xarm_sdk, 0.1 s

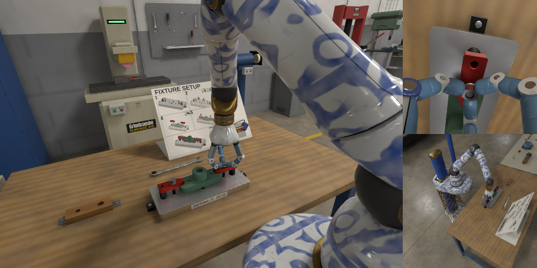R 489 -6 68, -1 2 -100, -94 34 2, 15, tips 0 -16 133, 14 7 133, -13 8 133. Base. Camera -12 304 449, 82 -39 -41, -44 -90 -4
arm.set_servo_cartesian([488.8, -6.4, 67.5, 178.9, 0.7, -110.0])
arm.set_gripper_position(92)
arm.move_thumb(0.0, -15.6, 132.5)
arm.move_index(14.2, 7.2, 132.7)
arm.move_middle(-13.4, 7.8, 132.8)
base.move(0.0, 0.0, 0.0)

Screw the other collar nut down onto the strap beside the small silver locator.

arm.set_servo_cartesian([489.0, -6.3, 68.4, 179.1, 0.7, -105.4])
arm.set_gripper_position(111)
arm.move_thumb(0.0, -18.1, 132.5)
arm.move_index(15.1, 7.7, 132.5)
arm.move_middle(-14.3, 8.3, 132.8)
